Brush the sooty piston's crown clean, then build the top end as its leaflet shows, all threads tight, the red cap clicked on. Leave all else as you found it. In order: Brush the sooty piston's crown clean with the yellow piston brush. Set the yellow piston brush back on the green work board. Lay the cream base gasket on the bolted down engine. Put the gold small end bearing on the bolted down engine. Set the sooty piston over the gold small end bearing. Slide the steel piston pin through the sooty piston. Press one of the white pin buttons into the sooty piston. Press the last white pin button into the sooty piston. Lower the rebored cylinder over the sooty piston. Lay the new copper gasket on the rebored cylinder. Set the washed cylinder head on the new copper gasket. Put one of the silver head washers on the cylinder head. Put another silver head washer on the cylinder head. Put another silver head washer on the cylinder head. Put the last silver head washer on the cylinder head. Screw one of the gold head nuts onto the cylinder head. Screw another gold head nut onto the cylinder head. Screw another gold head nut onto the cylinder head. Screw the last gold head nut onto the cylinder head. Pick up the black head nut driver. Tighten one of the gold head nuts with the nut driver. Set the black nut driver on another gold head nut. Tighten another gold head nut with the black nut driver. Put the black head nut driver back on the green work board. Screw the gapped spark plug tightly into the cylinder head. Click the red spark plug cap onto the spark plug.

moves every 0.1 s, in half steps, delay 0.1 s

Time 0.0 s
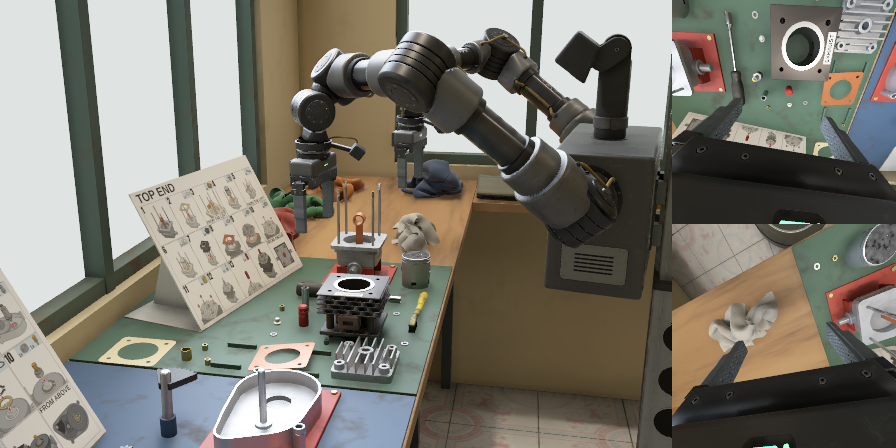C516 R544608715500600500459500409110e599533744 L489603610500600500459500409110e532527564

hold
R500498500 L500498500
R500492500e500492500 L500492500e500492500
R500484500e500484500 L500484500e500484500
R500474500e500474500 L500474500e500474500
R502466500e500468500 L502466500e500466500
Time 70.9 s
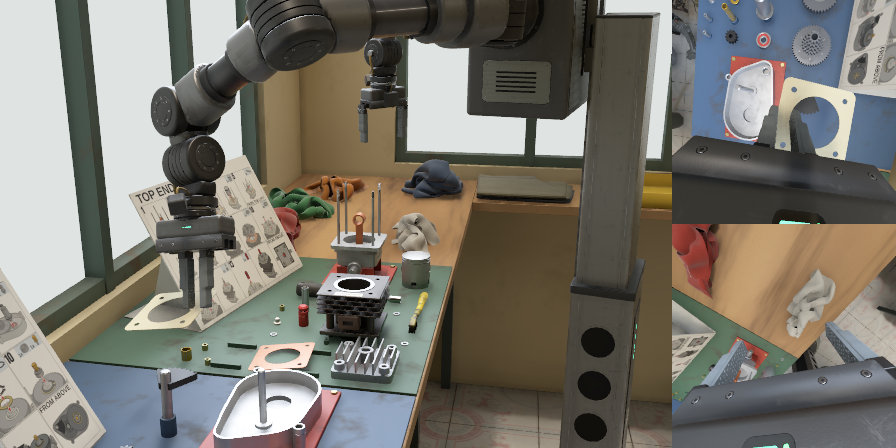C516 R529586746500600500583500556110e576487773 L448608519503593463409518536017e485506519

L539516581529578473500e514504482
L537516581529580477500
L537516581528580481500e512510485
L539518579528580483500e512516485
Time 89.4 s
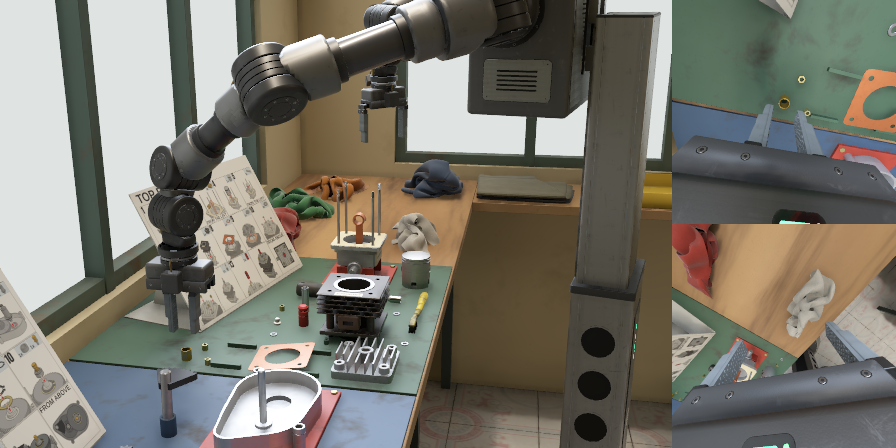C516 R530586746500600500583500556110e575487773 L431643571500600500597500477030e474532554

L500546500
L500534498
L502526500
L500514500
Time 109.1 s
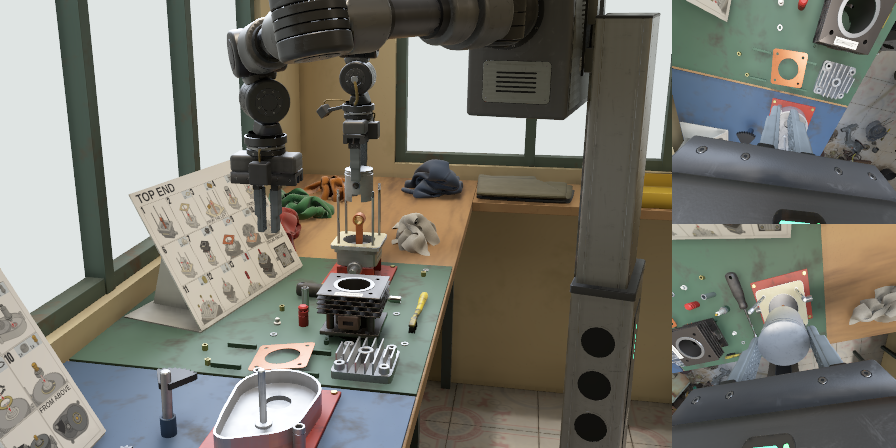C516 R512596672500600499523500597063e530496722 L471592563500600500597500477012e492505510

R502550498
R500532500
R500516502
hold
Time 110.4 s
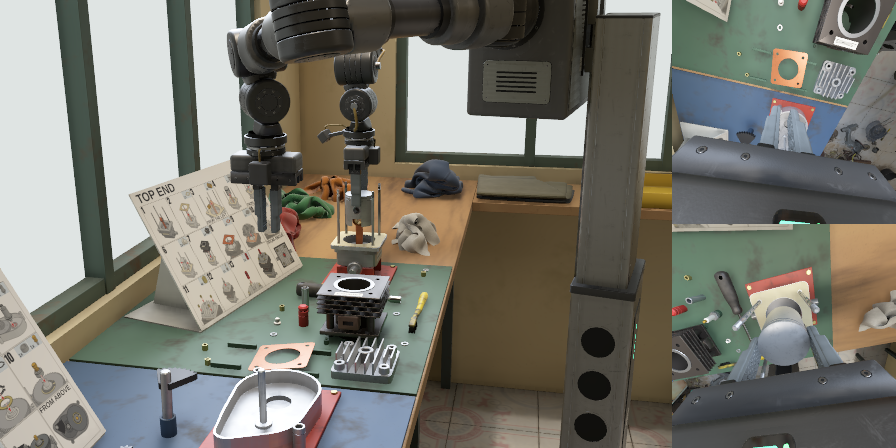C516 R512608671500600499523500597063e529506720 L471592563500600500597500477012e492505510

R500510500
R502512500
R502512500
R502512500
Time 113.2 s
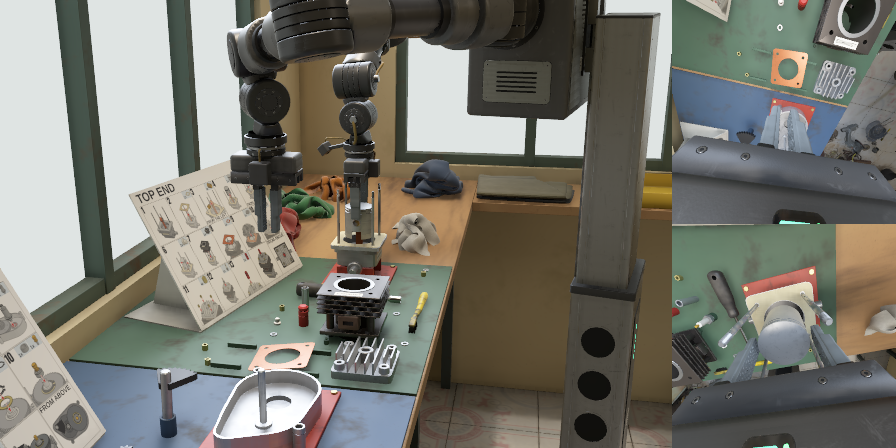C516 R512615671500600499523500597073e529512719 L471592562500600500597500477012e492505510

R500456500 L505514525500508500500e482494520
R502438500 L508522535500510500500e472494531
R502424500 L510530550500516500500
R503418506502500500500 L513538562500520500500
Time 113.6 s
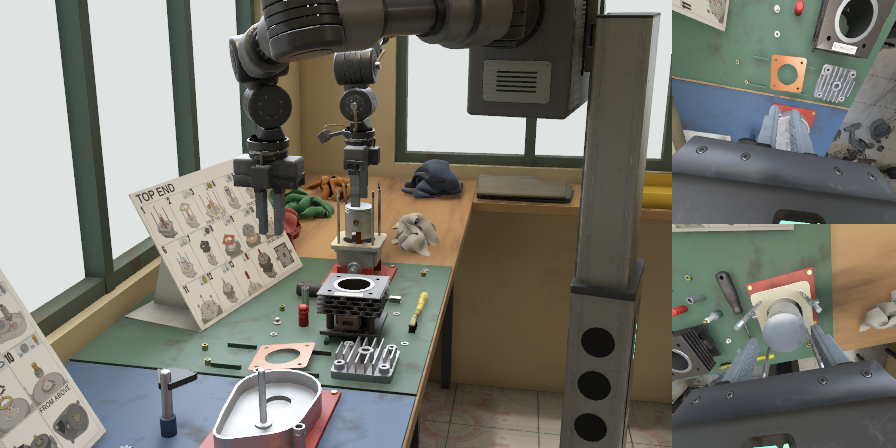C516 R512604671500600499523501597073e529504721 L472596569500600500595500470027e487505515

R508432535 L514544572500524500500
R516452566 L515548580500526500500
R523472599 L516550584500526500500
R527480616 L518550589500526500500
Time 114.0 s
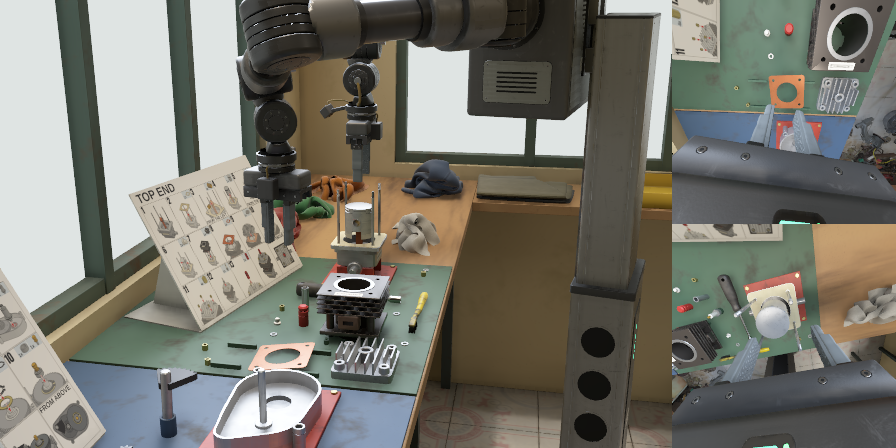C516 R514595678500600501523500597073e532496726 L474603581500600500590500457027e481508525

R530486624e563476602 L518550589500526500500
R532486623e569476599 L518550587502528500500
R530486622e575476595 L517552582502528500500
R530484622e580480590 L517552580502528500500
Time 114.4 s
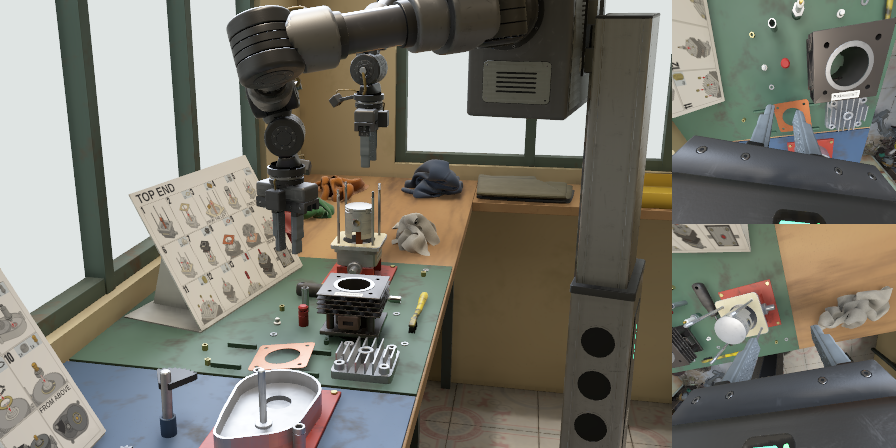C516 R520591704500600500523500597073e546491750 L478614599500600500580500440027e473517545

R530486622e583482582 L517552582500526502500
R530488622 L516550584500526502500
R530488620 L515546580500524500500
R529486616 L514542572502522500500
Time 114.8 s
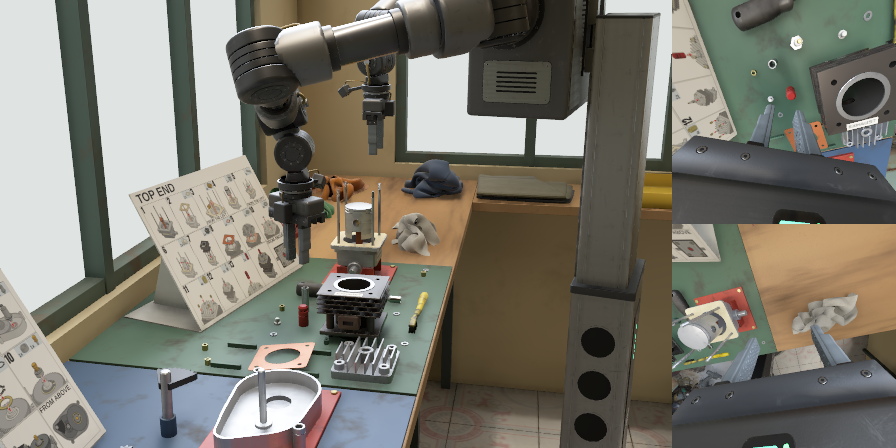C516 R524589725500600500523500597073e558489761 L480623613500600500570500429027e471523559

R524486602500500500500 L511536558502518500500
R520488583 L509528545502516500500
R515494558 L505518529500510500500
R510496535 L504512519500506500500
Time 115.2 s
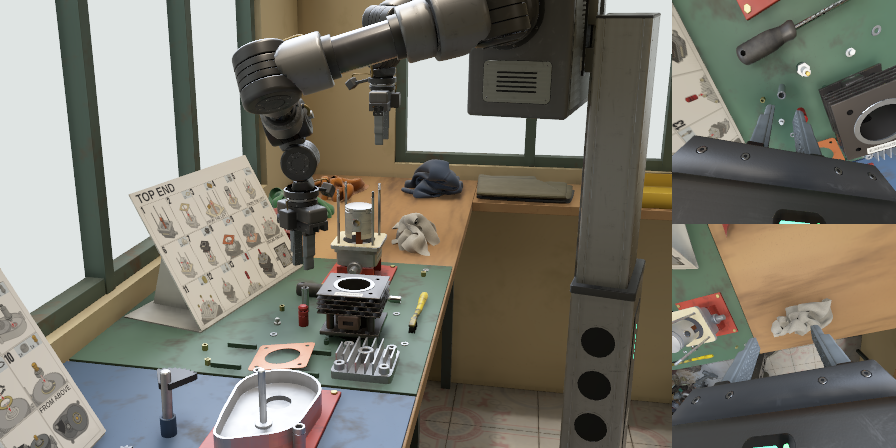C516 R529587744500600500523500597073e575488772 L482630624500600500561500421027e472529573

R504498517
R501498506 L500502502500502500500
hold
L500500500
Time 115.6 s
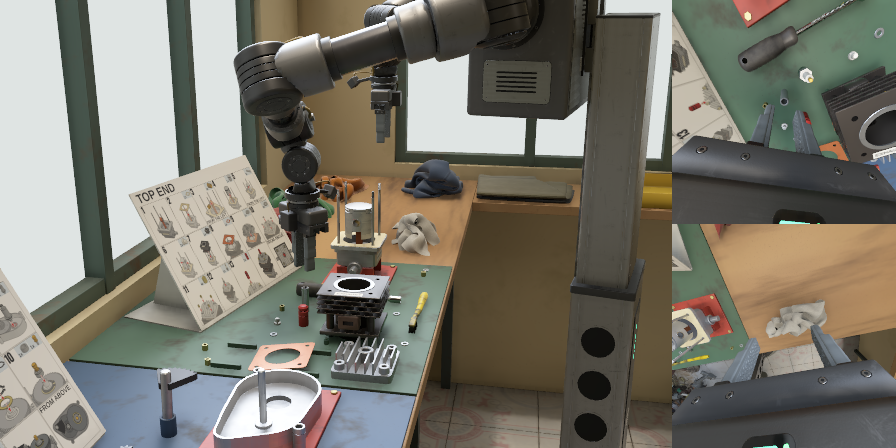C516 R530587747500600500523500597073e576487773 L482630625500600500559500420027e472530574

hold
L500504500
L500512498
L500526498
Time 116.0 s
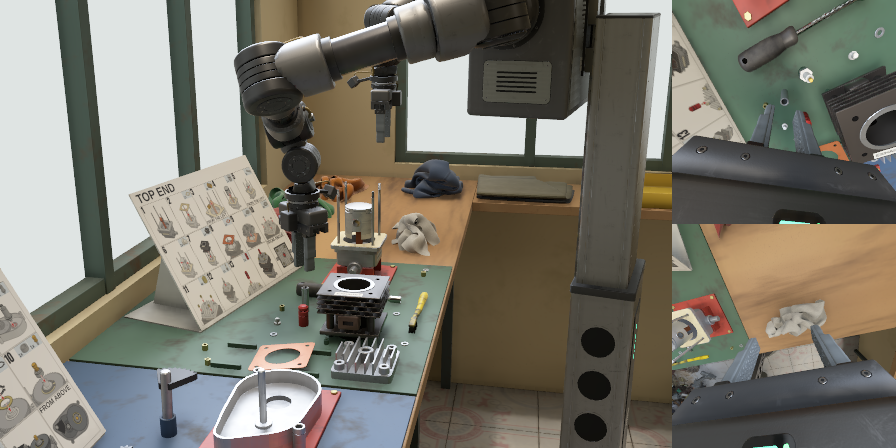C516 R530587747500600500523500597073e576487773 L482631625500600500559500420027e472530574

L502542498
L500548498
L500548498
L500540500502500502500
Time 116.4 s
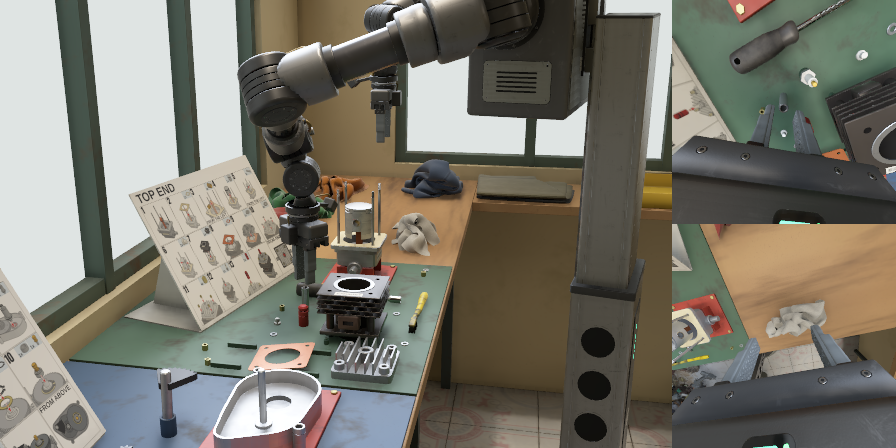C516 R530587747500600500523500597073e576487773 L483639625500600500559499420027e473534575

L500532500
L500520500
hold
hold
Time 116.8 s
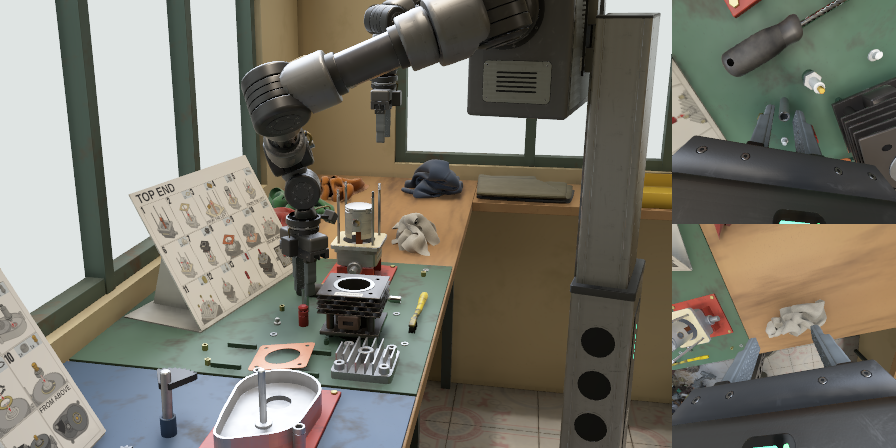C516 R530587747500600500523500597073e576487773 L482644625500600500560501420027e475539576

hold
L500500500500500500483
hold
hold
hold
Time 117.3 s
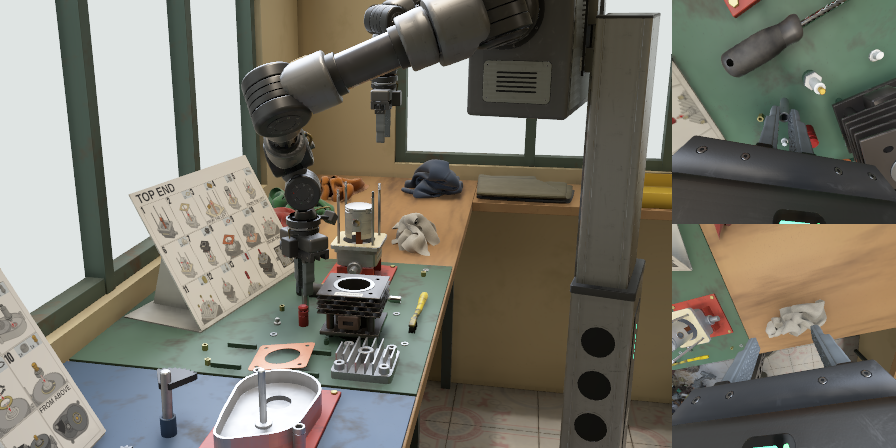C516 R530587747500600500523500597073e576487773 L482644625499600500560501420014e475539576

hold
L502500500500500500496
L502500500500500500505
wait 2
L500492500
L502482500502498498500
L507468507513494495500
L516458516527488491500
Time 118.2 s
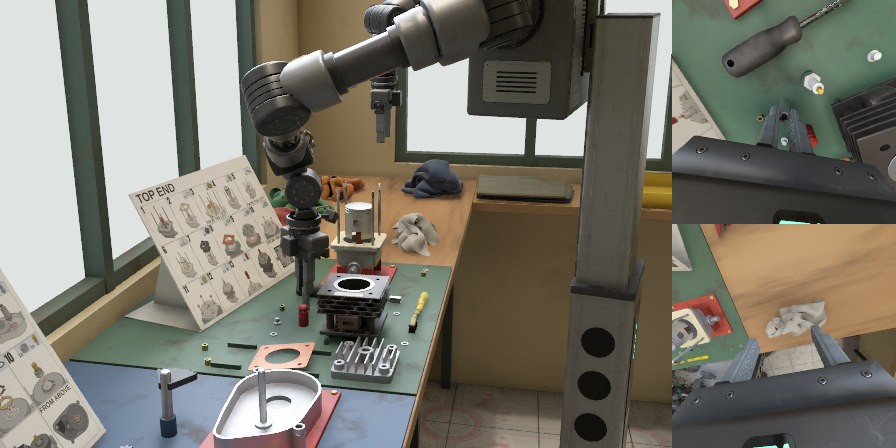C516 R530587747500600500523500597073e576487773 L483643625500600501560501420013e475538575

L527452525546480483500
L534448532559474477500e515500369
L540452537568470470500e530514361
Re498494498 L542452541573470464500
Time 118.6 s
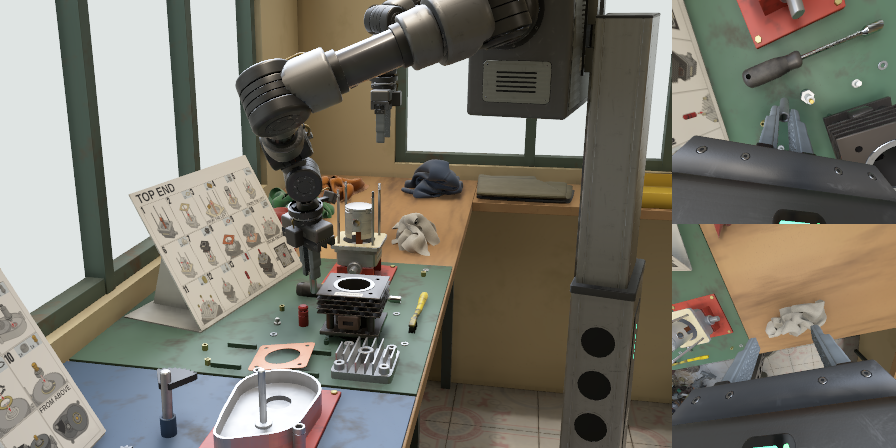C516 R530587747500600500523500597073e576487773 L487635629507597525569513429013e475536558

L542456539573472460500
R500500500 L540452539573472458500
L540452537572476456500
L540450535572478454500
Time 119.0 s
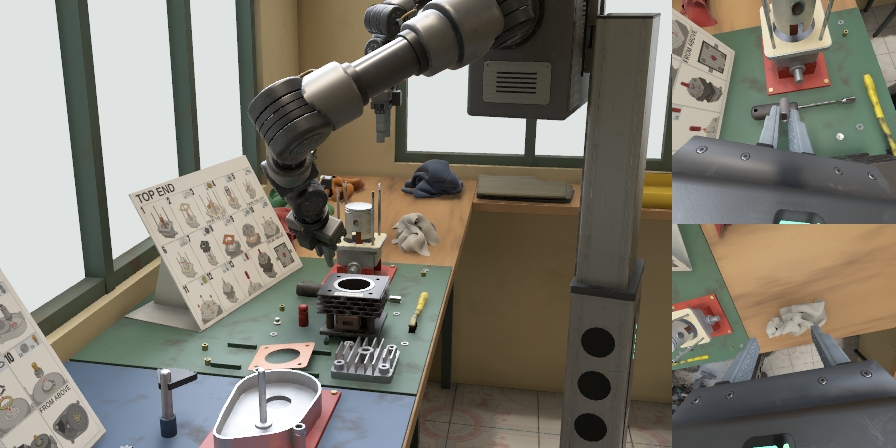C516 R530586746500600500523500597073e576487773 L496625638520567571587522455013e487545534

L538450533570482452500
L537452530568486452500
L533464526564488453500
L530482522555490460500
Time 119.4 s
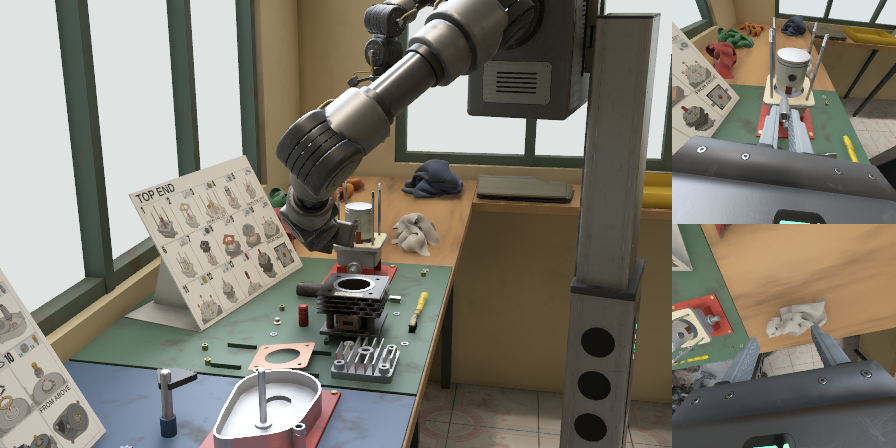C516 R530586746500600500523500597073e576487773 L502617643525529592595511471013e495554530

L522508521535494474500
L515526524
L507526525
L505514523
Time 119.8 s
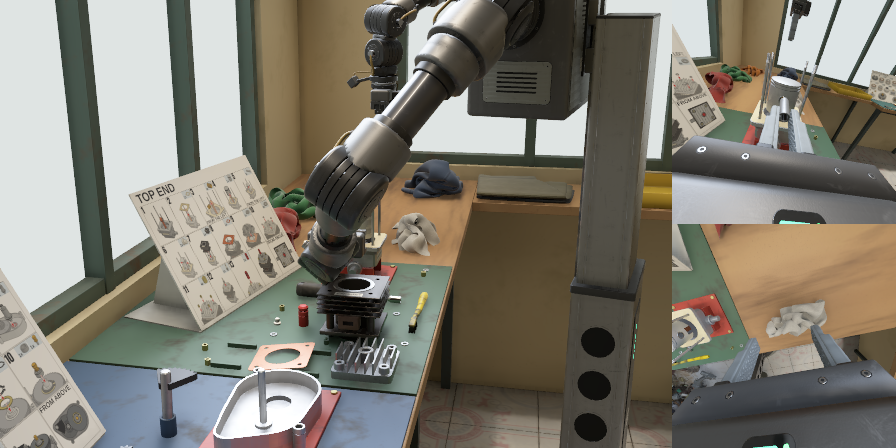C516 R530586746500600500523500597073e576487773 L506617648524500597597500476013e504569536

L504504517
hold
hold
hold
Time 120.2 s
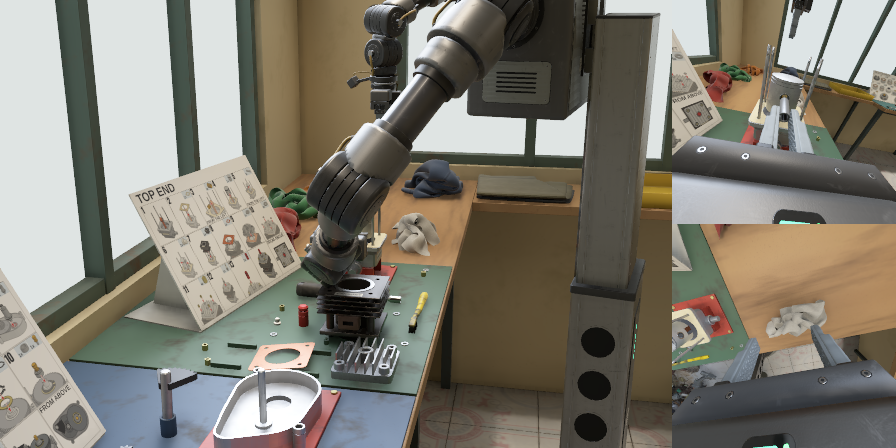C516 R530587746500600500523500597073e576487773 L507618651524500597597500476013e504570538

hold
L502500504
L503500510
L502500514
L502500514498498502500
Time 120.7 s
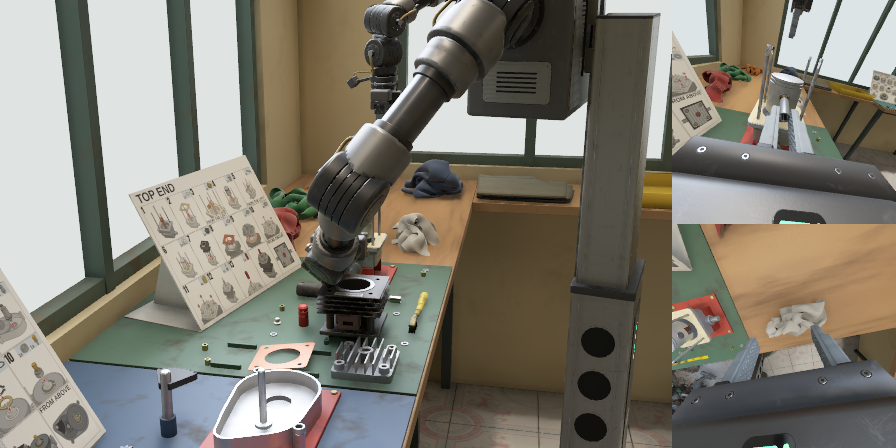C516 R530587746500600500523500597073e576487773 L507618652524500597597500476013e504570539

hold
L502500504
hold
hold
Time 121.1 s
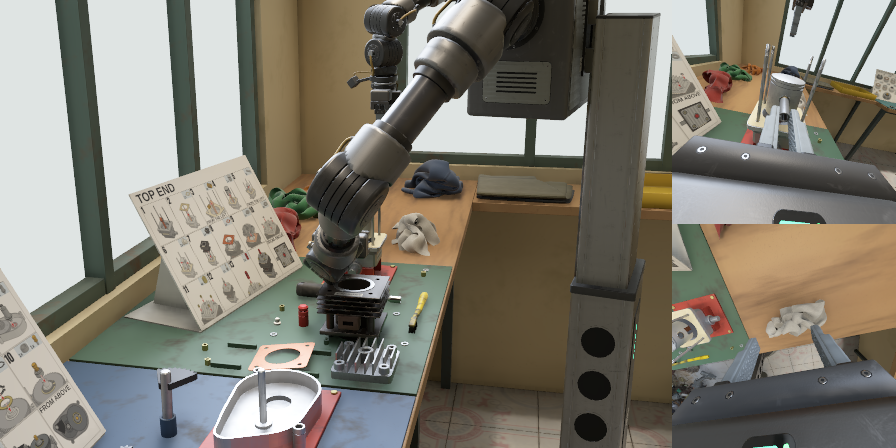C516 R530587746500600500523500597073e576487773 L507618653523501597597500477013e504570539

L502500502
L502500504
L503500508
L503500510
L503498510
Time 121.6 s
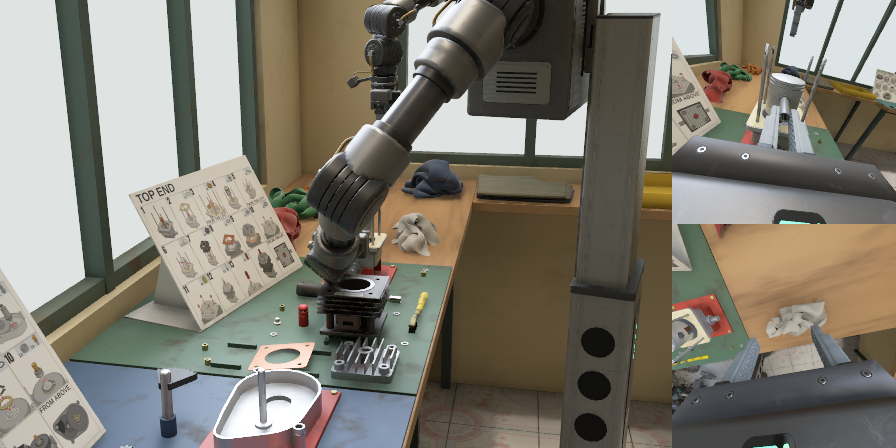C516 R530587746500600500523500597073e576487773 L508618654523501597597500477013e504571540

L501498508
L501498506
L502500504
L502500504
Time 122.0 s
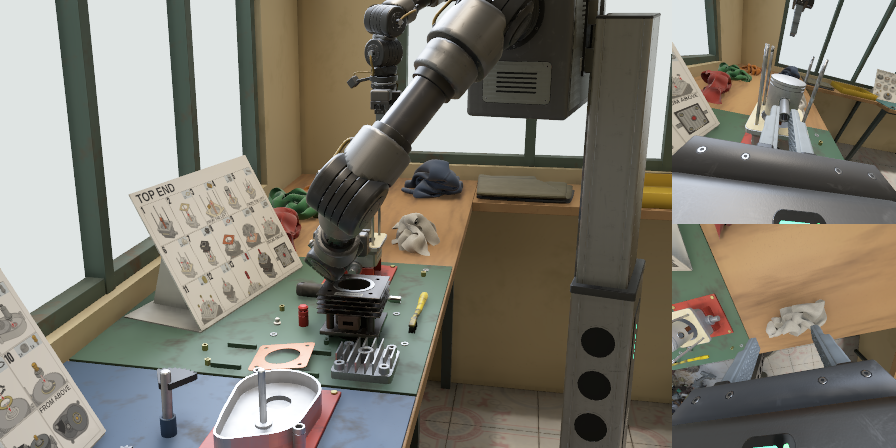C516 R530587746500600500523500597073e576487773 L508618656523501597597500477013e504571541

L502500504
L501500506
L503500508
L503500510
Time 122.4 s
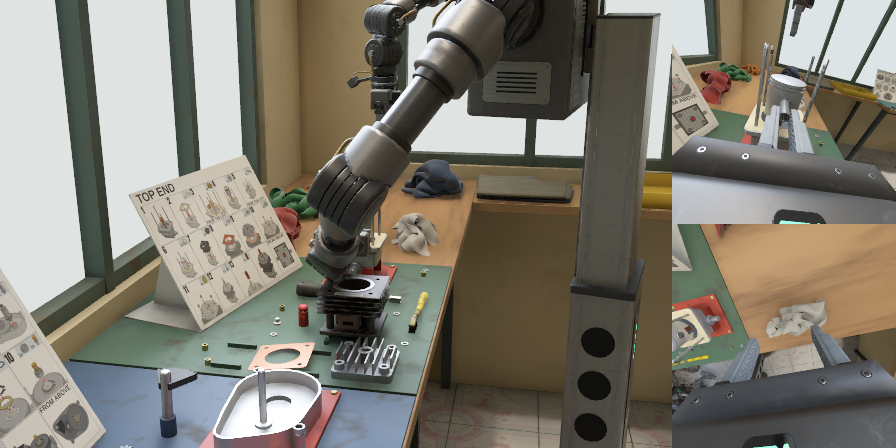C516 R530587746500600500523500597073e576487773 L508618657523501597597500477013e504571541

L503500512
L503500512
L503500512
L503500512
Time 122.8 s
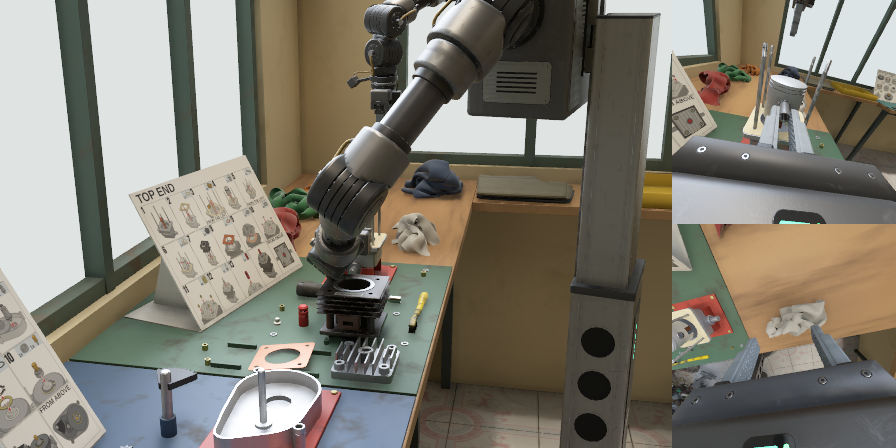C516 R530587746500600500523500597073e576487773 L509618659523501597597500477013e504572543

L503500512
L503500512
L503500512
L503500510
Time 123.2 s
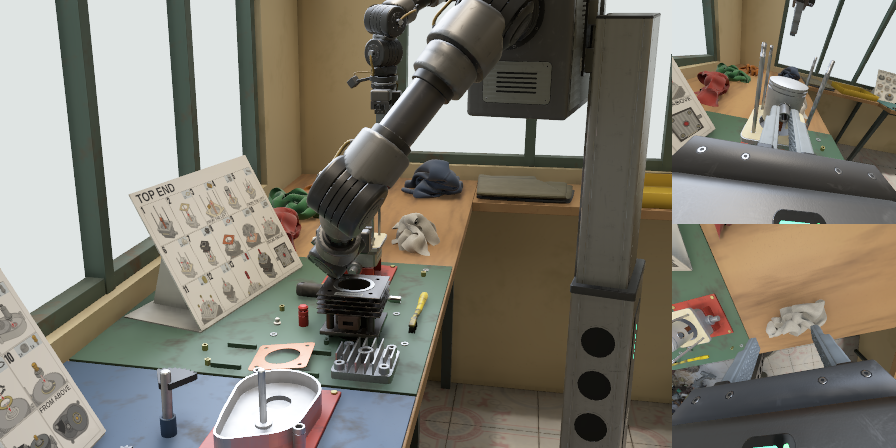C516 R530587746500600500523500597073e576487773 L509618661523501597597500477013e504573545

L503500508
L501500508
L501500508
L501500506
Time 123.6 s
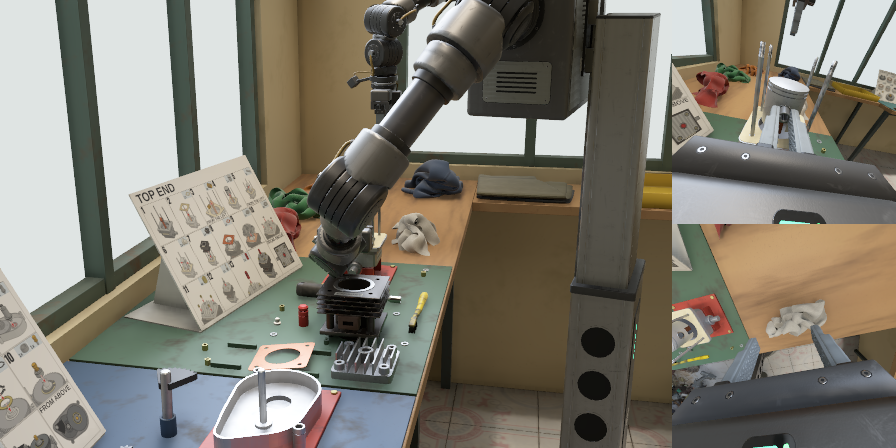C516 R530587746500600500523500597073e576487773 L510618663523501597597500477013e504573546

hold
hold
hold
L500500500500500500510
L500500500500500500507
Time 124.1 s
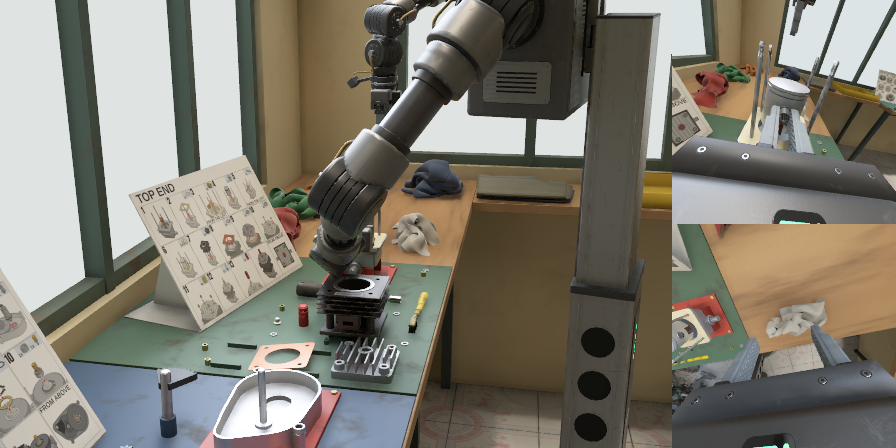C516 R530587746500600500523500597073e576487773 L510618664523501597597500477013e504573547

hold
hold
L498500496
L497500488
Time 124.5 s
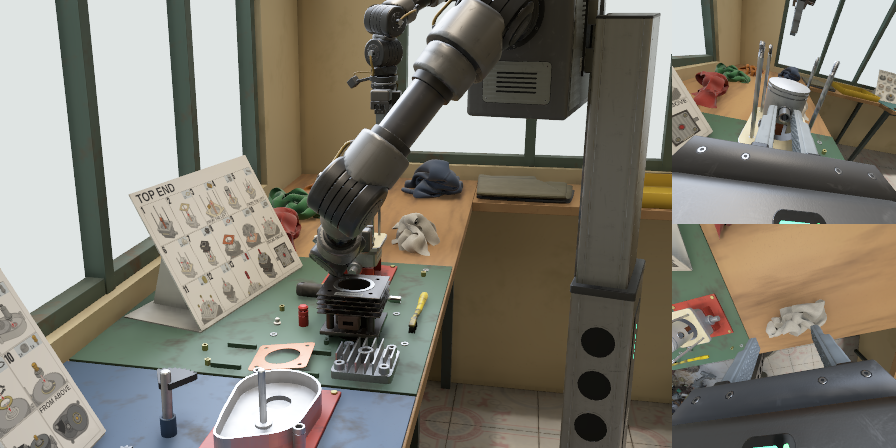C516 R530587746500600500523500597073e576487773 L510618664523501597597500477020e504573547

L496500481
L497498477
L496498481
hold
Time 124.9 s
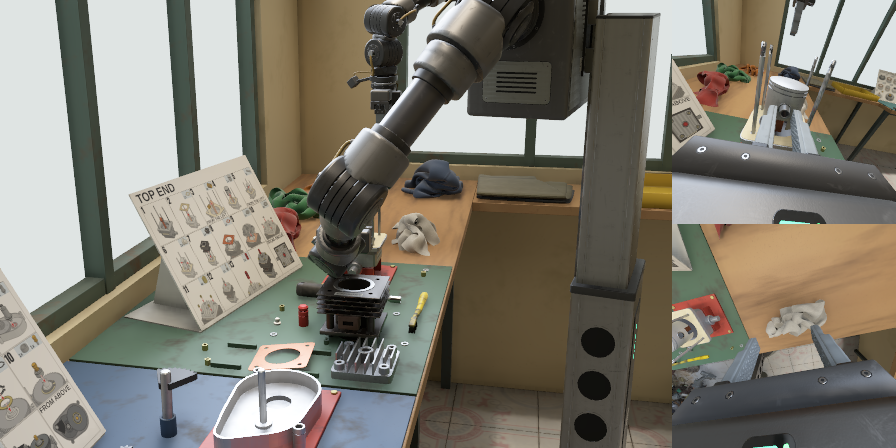C516 R530587746500600500523500597073e576487773 L509618661523501597597500477020e504573545

hold
hold
L502500502500500500488
hold
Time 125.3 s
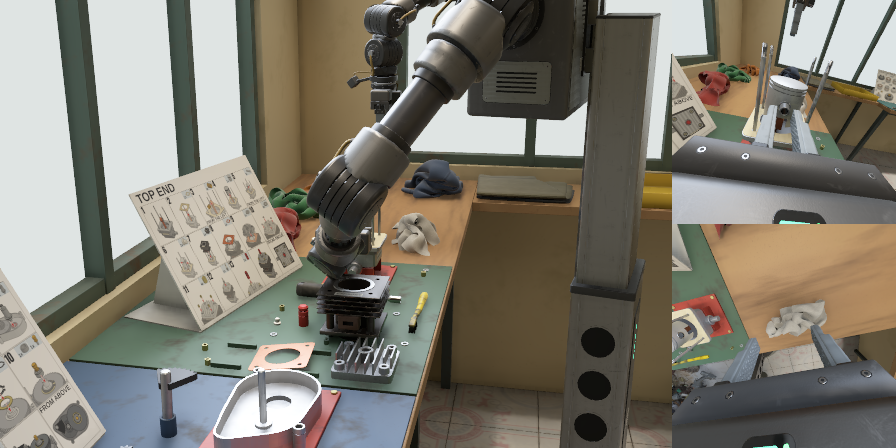C516 R530587746500600500523500597073e576487773 L509618660523501597597500477020e504572544

hold
hold
hold
L500500504
L501500506
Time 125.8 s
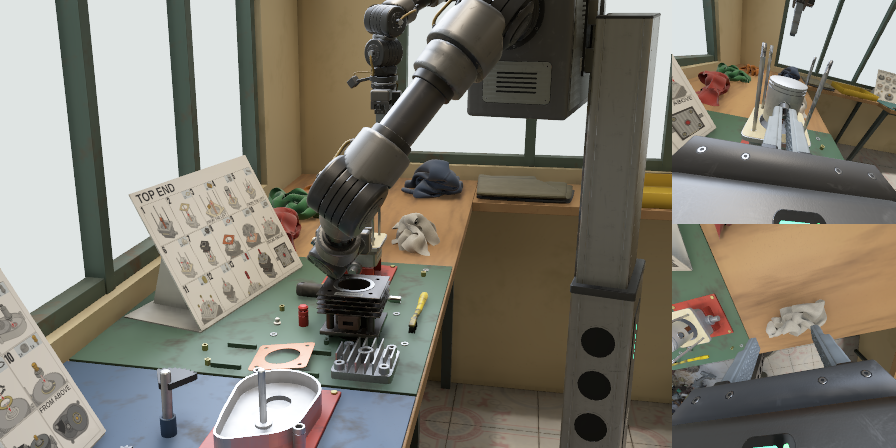C516 R530587746500600500523500597073e576487773 L509618660523501597597500477007e504572544

L503500508
L503500510
L503500512
L503500512
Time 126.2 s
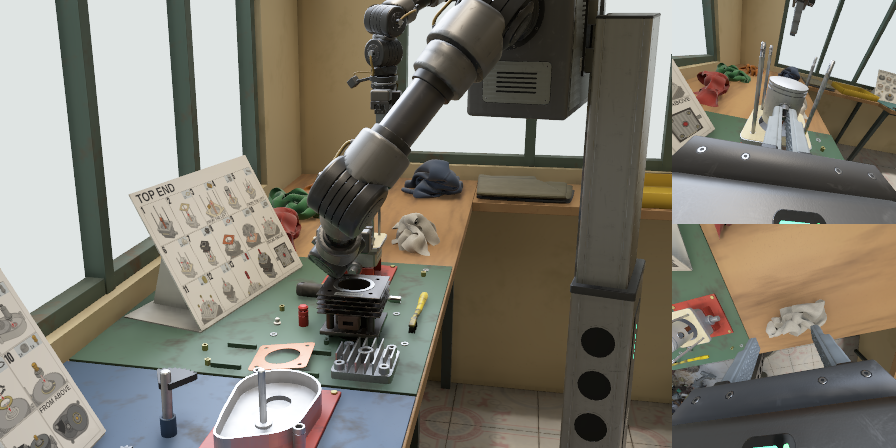C516 R530587746500600500523500597073e576487773 L510618662523501597597500477007e504573545

L503500510
L503500510
L503500508
L501500506
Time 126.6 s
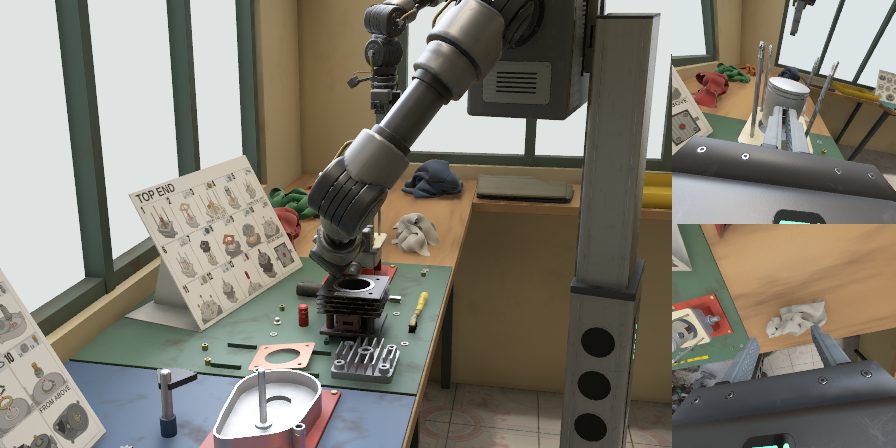C516 R530587746500600500523500597073e576487773 L510618664523501597597500477007e504574547

hold
L500500502
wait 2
R500500498500500500460 L500500498
R501502490498504500460 L499500494
R503504478498508500460 L498500486
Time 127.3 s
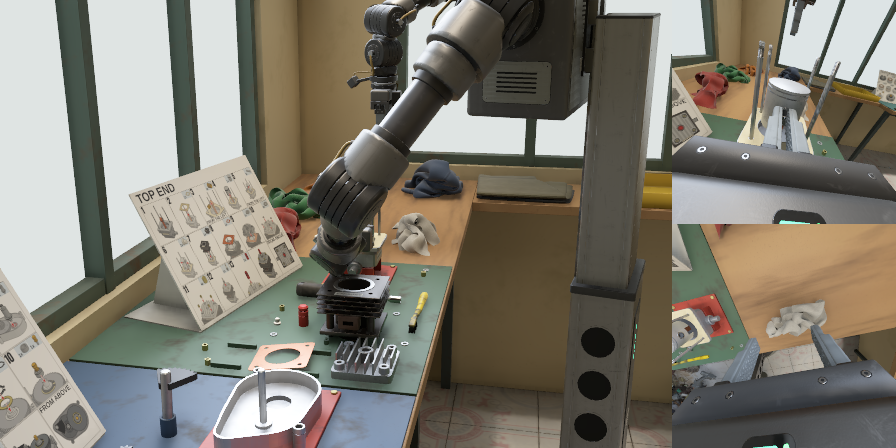C516 R530587746500600500523500597073e576487773 L510618664523501597597500477007e504574547

R507506455496516500460 L493496471
R510508431494524499465 L491490457
R513512403492534501500 L487470452494500501500
R513516385492540501500 L483454452488500503500
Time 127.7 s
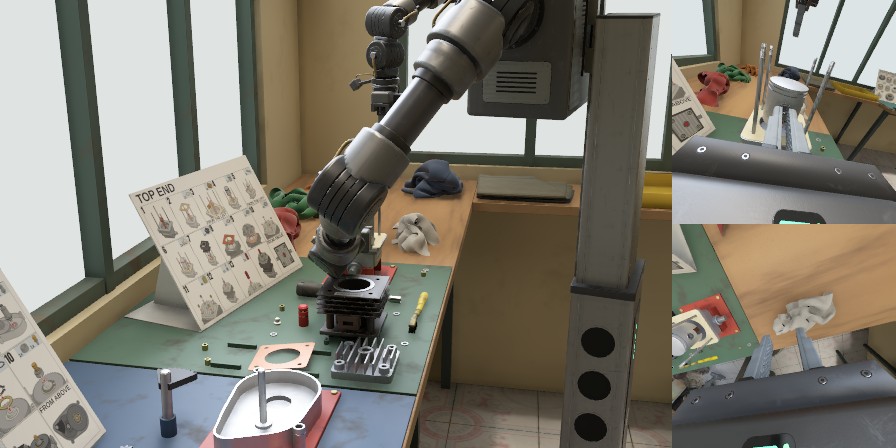C516 R531588739500600498532502595027e574488772 L509618660523502597597500477007e504572543

R517518375490544499500e445522469 L475454441473502505500
R517520371490544499500e434522458 L467468422463502508500
R513520371488546499500e433524454 L461478407454500511500
R509520370488546499500 L461482401454500513500
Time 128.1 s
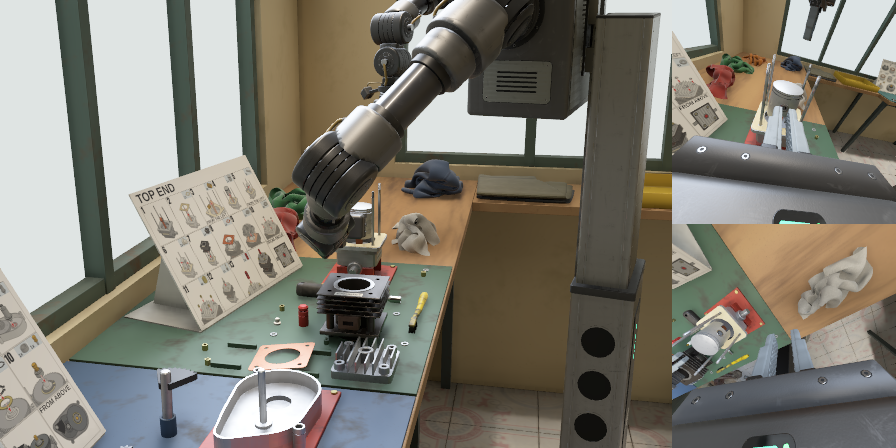C516 R534591717499600492556507582020e564492767 L505610649523517596597500477007e498559531

R503518369488548499500 L459480401452500513500
R499520369488546497500 L459482401452502511500e484396444
R495522371489546495500 L459482403452502511500
R491526374487546494500 L459480401452502511500
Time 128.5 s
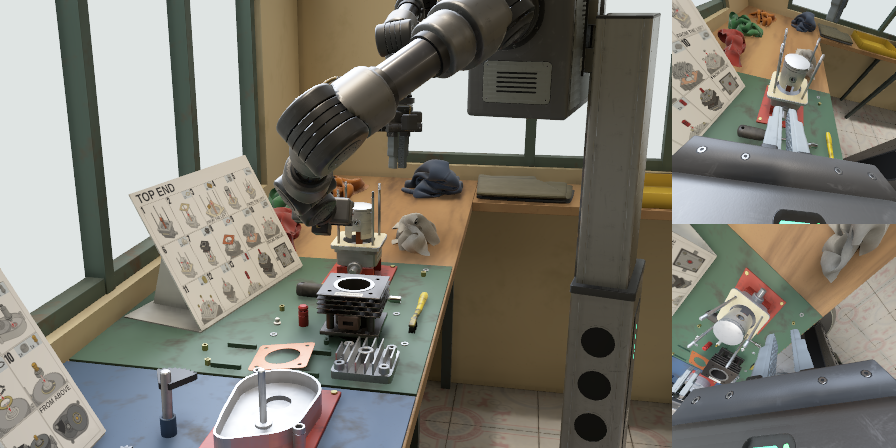C516 R535595689497599485580512558020e547500751 L497607627520550585597500477007e494535515

R485532373487546494500 L460480399452500511500
R482538377489544495500e442552411 L460480399452500511500
R478542379489542495500 L460478399452500511500
R473548384489542495500 L458478398452502511500
